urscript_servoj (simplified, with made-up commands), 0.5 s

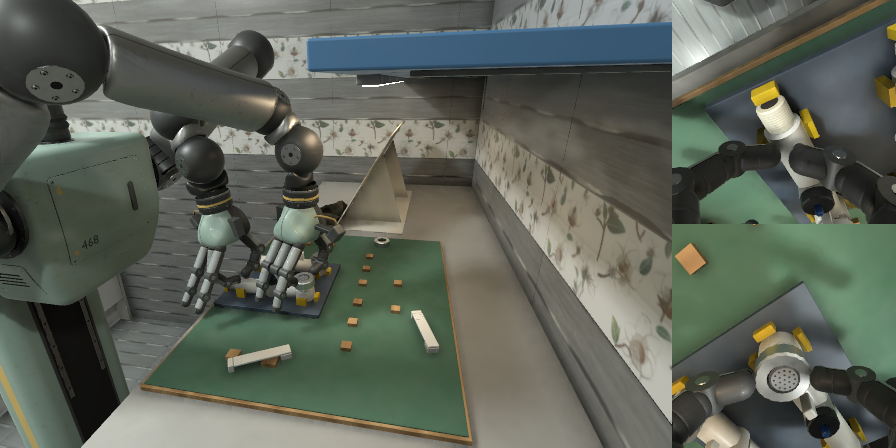R joints 130 4 -117 92 -66 40 -65, 506 9 62, -2 -2 -100, -48 -88 3, 34, tips 0 -28 129, 23 84 142, 0 24 130, -23 82 144. L joints 134 11 -103 127 -67 23 86, 383 10 50, 18 3 -98, 48 87 12, 5, tips 0 12 129, 23 -102 130, 0 -10 131, -23 -101 130. Torso joints 552. Base. Camera 684 -533 397, -20 91 -37, 98 20 -2
right: servoj([2.2707, 0.0655, -2.0446, 1.6088, -1.1512, 0.6937, -1.1264])
right: rq_move(186)
right: set_thumb([0.000, -0.028, 0.129])
right: set_index([0.023, 0.084, 0.142])
right: set_middle([0.000, 0.024, 0.130])
right: set_ring([-0.023, 0.082, 0.144])
left: servoj([2.3305, 0.1942, -1.8042, 2.2083, -1.1673, 0.3994, 1.5036])
left: rq_move(246)
left: set_thumb([0.000, 0.012, 0.129])
left: set_index([0.023, -0.102, 0.130])
left: set_middle([0.000, -0.010, 0.131])
left: set_ring([-0.023, -0.101, 0.130])
set_torso([0.552])
set_base([0.000, 0.000, 0.0000])

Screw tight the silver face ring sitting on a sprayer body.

right: servoj([2.3833, 0.0237, -2.1852, 1.6681, -0.9325, 0.7412, -1.9777])
right: rq_move(180)
right: set_index([0.023, 0.086, 0.141])
right: set_middle([0.000, 0.026, 0.130])
right: set_ring([-0.023, 0.085, 0.142])
left: servoj([2.3243, 0.1920, -1.8107, 2.2100, -1.1652, 0.3899, 1.5041])
left: rq_move(235)
left: set_thumb([0.000, 0.013, 0.130])
left: set_index([0.023, -0.103, 0.129])
left: set_middle([0.000, -0.015, 0.135])
left: set_ring([-0.023, -0.103, 0.129])
set_base([0.000, 0.000, 0.0003])
